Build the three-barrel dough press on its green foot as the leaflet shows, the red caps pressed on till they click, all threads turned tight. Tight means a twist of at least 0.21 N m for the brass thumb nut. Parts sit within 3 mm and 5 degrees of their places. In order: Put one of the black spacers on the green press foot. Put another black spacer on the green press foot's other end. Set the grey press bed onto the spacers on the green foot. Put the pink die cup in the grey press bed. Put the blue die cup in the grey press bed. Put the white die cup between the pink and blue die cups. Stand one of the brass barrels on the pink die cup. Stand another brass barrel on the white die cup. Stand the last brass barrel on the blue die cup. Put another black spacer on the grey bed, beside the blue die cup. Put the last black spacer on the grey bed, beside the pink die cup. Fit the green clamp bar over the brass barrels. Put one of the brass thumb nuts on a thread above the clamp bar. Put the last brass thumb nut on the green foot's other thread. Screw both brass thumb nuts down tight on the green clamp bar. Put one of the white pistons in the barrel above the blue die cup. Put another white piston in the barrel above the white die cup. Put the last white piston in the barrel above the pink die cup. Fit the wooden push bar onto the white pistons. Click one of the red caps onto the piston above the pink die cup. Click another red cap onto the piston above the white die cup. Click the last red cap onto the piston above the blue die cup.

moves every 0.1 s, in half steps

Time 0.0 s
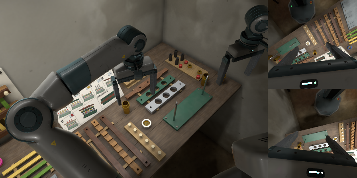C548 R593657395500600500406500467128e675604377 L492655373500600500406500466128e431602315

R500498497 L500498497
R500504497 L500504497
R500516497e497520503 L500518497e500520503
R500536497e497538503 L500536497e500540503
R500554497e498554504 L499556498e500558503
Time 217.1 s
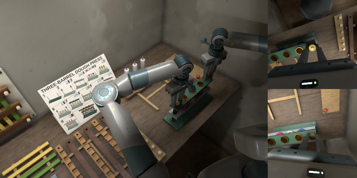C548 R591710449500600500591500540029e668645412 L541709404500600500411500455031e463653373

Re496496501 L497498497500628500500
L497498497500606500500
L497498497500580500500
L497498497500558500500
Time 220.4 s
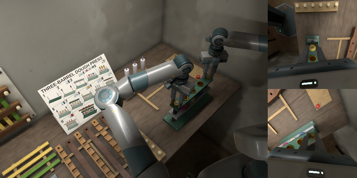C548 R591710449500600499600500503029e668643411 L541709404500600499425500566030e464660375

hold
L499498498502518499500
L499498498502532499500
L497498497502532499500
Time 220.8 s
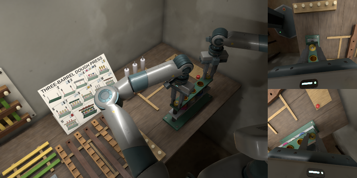C548 R591710449500600499600500503029e668643411 L541709404500600500430500571030e464660375

hold
hold
hold
hold
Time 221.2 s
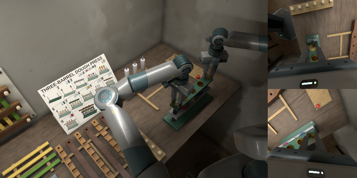C548 R591710449500600499600500503029e667643411 L541709404500600500435500576029e463661375

L500498497500512500500
L500498497500520500500
L500498497500520500500
hold
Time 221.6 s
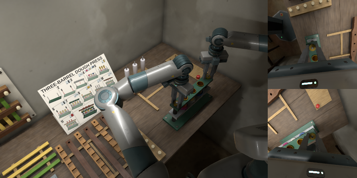C548 R591710449500600499600500503029e668643411 L541709404500600500440500580029e464661375

hold
hold
L500498497500504500500
hold
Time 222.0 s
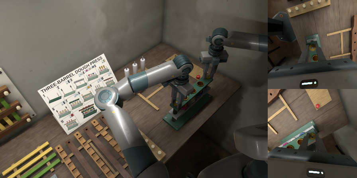C548 R591710449500600499600500502029e668643411 L541709404500600500442500581029e464661375

R499498498502502499517 L500500497500504500525
hold
hold
hold
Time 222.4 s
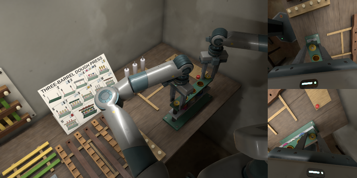C548 R591710449501600500600499502046e667643411 L541710404500600500443500582054e464661375

R499486496 L497484497
R499464496 L497462500500498500500e503464495
R505450503501504502500 L495446507500490503500e504438489
R514446517501510502500 L490446516498476504500e508430488
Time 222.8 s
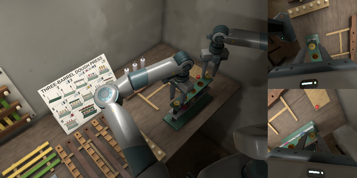C548 R592705450500600500600500501046e667641411 L541704405500600500441500581054e464657374

R532452538501520502500 L485458528495460507500e516444494
R548456564500532500500 L479470544494444508500e520458499
R564460585500540500500 L475480555489432509500e527450498
R574462597500546500500 L472486560489426509500e530456501
